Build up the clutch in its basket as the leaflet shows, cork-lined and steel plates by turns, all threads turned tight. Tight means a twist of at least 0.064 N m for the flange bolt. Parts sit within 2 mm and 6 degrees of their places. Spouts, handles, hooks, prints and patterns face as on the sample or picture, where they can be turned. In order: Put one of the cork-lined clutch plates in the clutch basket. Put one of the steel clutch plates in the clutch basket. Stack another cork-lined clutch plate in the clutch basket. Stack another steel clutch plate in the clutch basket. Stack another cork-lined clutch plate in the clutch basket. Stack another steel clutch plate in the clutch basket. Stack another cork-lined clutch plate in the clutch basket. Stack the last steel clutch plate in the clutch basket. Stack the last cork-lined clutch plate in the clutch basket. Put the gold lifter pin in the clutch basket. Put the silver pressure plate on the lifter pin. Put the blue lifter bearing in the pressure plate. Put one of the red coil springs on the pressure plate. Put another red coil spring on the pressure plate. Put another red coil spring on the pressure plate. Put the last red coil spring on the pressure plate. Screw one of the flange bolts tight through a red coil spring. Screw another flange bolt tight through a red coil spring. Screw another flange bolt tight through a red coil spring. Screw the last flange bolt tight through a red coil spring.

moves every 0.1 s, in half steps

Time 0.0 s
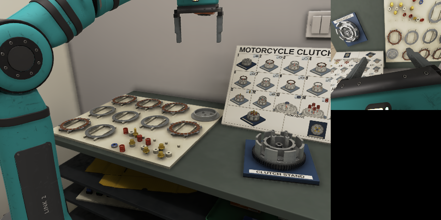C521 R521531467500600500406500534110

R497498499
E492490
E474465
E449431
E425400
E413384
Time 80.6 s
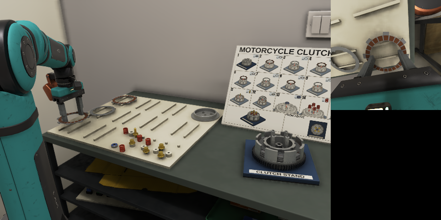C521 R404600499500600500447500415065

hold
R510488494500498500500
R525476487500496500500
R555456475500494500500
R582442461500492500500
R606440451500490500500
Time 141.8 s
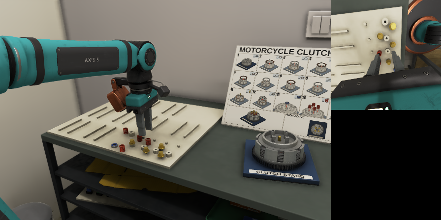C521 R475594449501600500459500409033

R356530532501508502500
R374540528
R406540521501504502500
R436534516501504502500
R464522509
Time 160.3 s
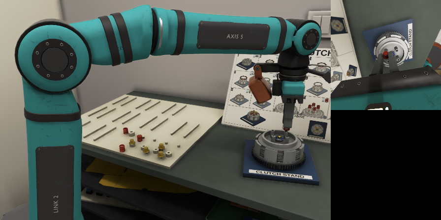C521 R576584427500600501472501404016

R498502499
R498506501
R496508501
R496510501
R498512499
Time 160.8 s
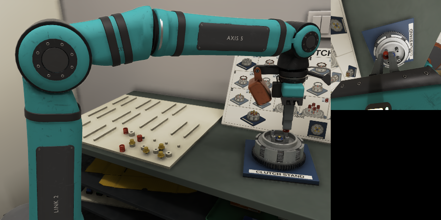C521 R576586428500600501472500404016

R498514499
R498514499
R498514499
R498512499
R498512499
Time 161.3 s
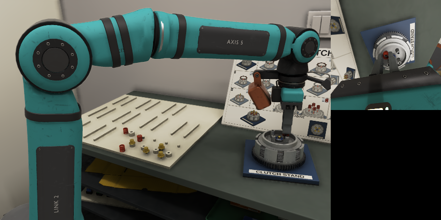C521 R576589428500600501472501404016

R498510499
R498508499
hold
R498502499500500500510
R498500499500500500508
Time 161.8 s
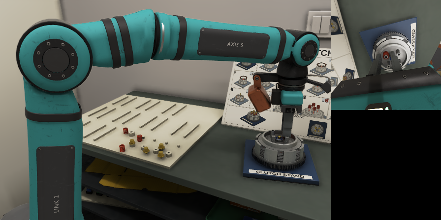C521 R576591428500600501472500404026

R498498499
hold
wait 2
R498480499
R494466500
R475454507
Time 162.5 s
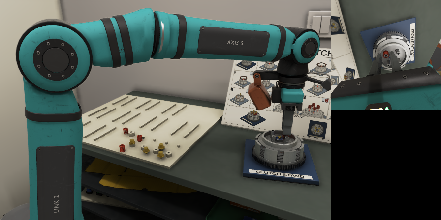C521 R576589428500600500472500404024

R448454515500502500504
R410468528499506498500
R380484537499508498500
R361500544500510500500
R353508546500510500500
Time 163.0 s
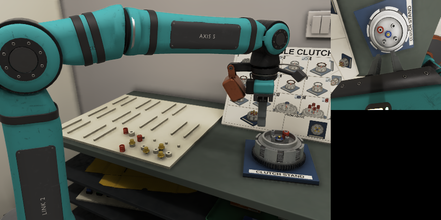C521 R558584434501600500468500405028

R351512547501512502500
R349514547500512500500
R347514547501512502500
R347514547501512502500
R346512546501510502500
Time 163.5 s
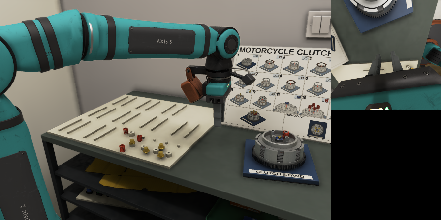C521 R530588443500600500461500408028

R348512546501510502500
R348512546503510501500
R348514548503512501500
R348514548503512501500
R348514549501512502500
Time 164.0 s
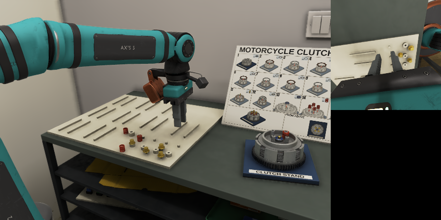C521 R502590452501600500454500411028

R347514548501510502500
R351518547501510502500
R364528542501510502500
R383536536501510502500
R414538527
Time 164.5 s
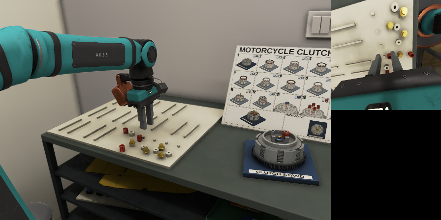C521 R476595460501600500448500414028

R441532519
R466522509501502502500
hold
hold
hold
hold
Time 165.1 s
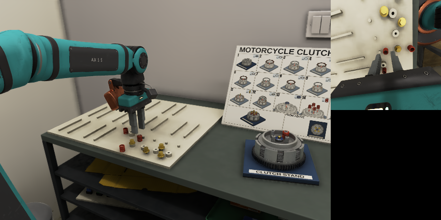C521 R470599462500600500447500415028

hold
hold
R502498499
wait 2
R501506497
R501514497
R501522497
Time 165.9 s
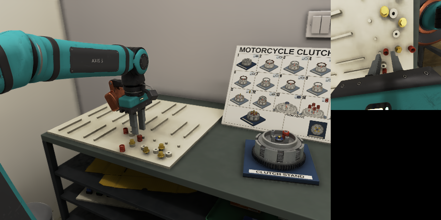C521 R470600462500600500447500415028

R499526498
R499526498
R499522498
R499516498
hold
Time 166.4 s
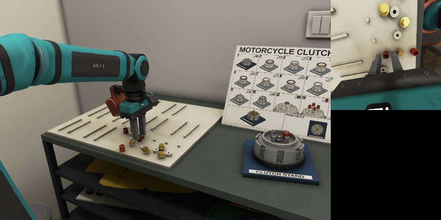C521 R470605462500600500447500415028

hold
hold
R499498498500500500473
hold
hold
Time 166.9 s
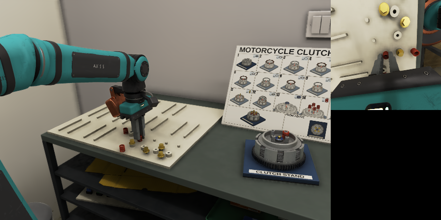C521 R470605462500600500447500415016

hold
R502496499
R502482499
R499468498
R499458498
R498458497
R499468498
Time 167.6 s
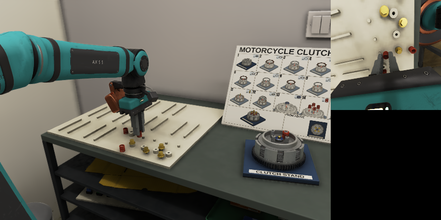C521 R470601462500600500447500415016

hold
hold
hold
hold
R510486494
R524472490502498499500
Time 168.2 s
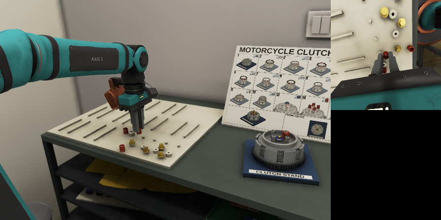C521 R471598462500600500447500415016

R550450478502496499500
R576434467500494500500
R601432455500492500500
R618438448499490498500
R631454442499490498500
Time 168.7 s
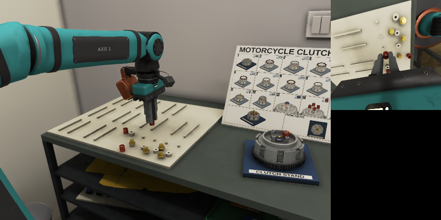C521 R484588456499600501451500413016

R638468440499488498500
R642480438499490498500
R644488439499490498500
R645490437499490498500
R645492437499488498500
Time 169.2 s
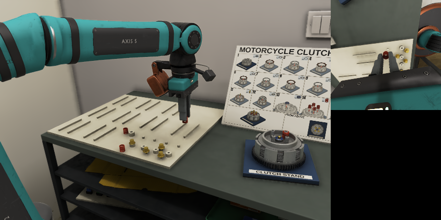C521 R511584446499600501457501410016

R645492437497488499500
R645492438497488499500
R645490436497490499500
R645492437499490498500
R645492437499490498500
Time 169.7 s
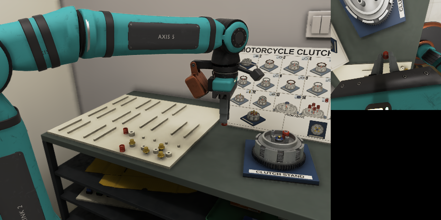C521 R538582434499600501464500407016

R643492438499490496500
R643490438499490498500
R638492440499490498500
R625496446499490498500
R603504455499492498500
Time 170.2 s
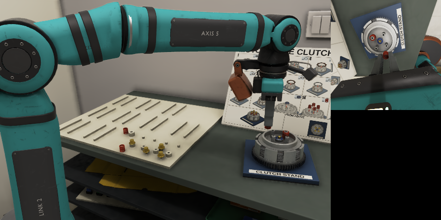C521 R565581423499600501470501405016

R570514469
R540522481
hold
R505510494
hold
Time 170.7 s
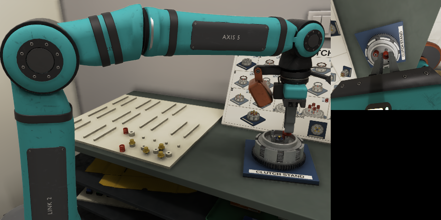C521 R574584419500600500472500404016

R498500499
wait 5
R496496501
hold
hold
R496498499
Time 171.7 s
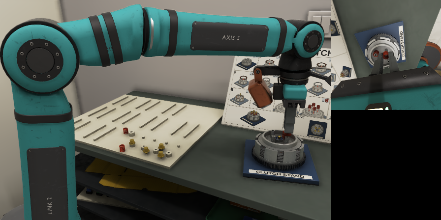C521 R574584420500600500472500404016

R498500499
R498504499
R498508499
R498510499
R496510499
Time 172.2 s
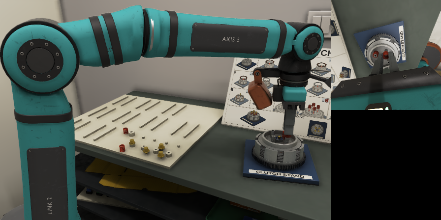C521 R574586420500600500472500404016

R498510499
R498514499
R498498499
hold
hold
hold
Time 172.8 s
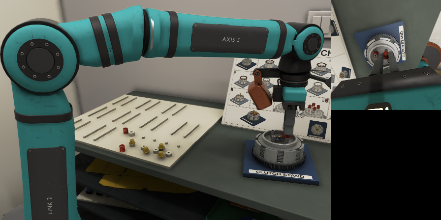C521 R574586420500600500472500404016

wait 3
R498496499
R498494499
R498496499
R498500499
R498506499
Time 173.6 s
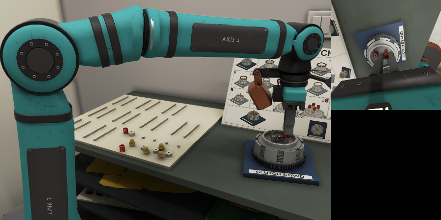C521 R574586420500600500472500404016

R498510499
R498510499
R498510499
R498510499
R498510499
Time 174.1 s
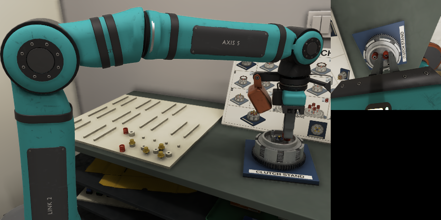C521 R574588419500600500472500404016

R498512499
R498510499
R498510499
R498508499
R498506499
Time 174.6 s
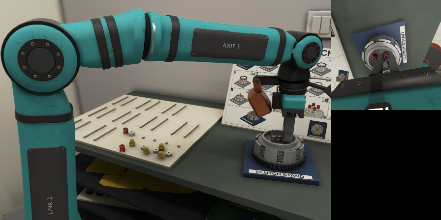C521 R574591419500600500472500404016

R498502499500500500510
R498500499500500500507
hold
hold
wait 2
R498482499
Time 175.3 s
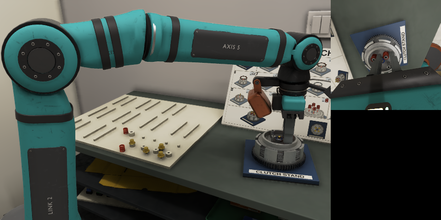C521 R574591419500600500472500404023

R494466500
R476452505
R451450510500502500504
R414466519500504500500
R385484526500508500500
